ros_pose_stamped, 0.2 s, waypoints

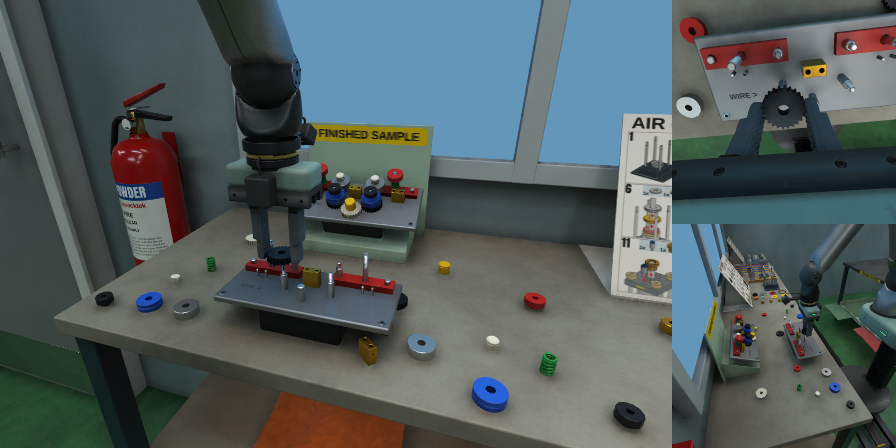R 498 75 114, -1 -1 -100, -2 -100 1, 38. Base. Camera 92 -137 345, 87 29 -39, 31 -95 -1
pose: {position: {x: 0.4979, y: 0.0754, z: 0.1139}, orientation: {x: 1.000, y: -0.011, z: -0.007, w: 0.004}}
gripper: {position: 0.0384}
base: {forward: 0.0000, left: 0.0000, turn_left: 0.000}

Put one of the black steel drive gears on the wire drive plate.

pose: {position: {x: 0.5019, y: 0.0765, z: 0.1148}, orientation: {x: 1.000, y: -0.006, z: -0.007, w: 0.004}}
gripper: {position: 0.0348}
base: {forward: 0.0000, left: -0.0001, turn_left: 0.000}
